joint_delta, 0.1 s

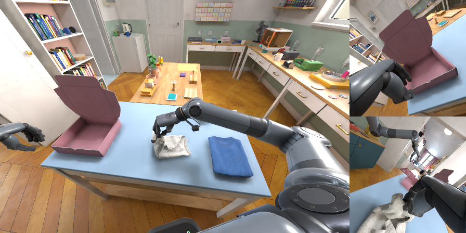R joints 38 62 -41 122 100 -46 -33, 490 -38 130, 5 34 -94, 13 93 34, 0, tips 14 36 124, 24 50 125, 6 52 126, -13 47 121. L joints -1 55 22 119 64 -79 3, 517 442 194, 10 -3 -99, -98 19 -10, 21, tips 17 -28 124, 25 -65 124, 6 -65 125, -14 -66 121. Torso joints 578. Base. Head -14 43. Camera 130 -20 578, 71 -18 -68, -25 -97 0

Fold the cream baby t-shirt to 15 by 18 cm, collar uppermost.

R451528544499559501438500t510544475i498475486m500483490r499500500 L500500500500499500500501t500501500i500500500m500500500r501500500 E501500
